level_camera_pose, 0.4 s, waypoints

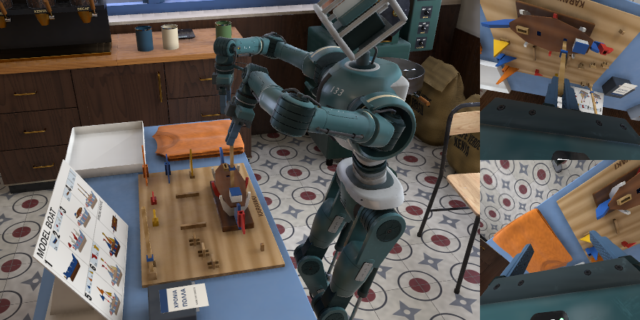R -59 694 1607, -1 100 -1, -11 -1 -99, 110. L -37 667 1274, -36 93 -7, 20 0 -98, 9. Base. Camera 1809, -1 50 87, 100 1 0
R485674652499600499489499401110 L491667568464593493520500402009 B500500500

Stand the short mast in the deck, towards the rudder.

L491669568465593494519500402000
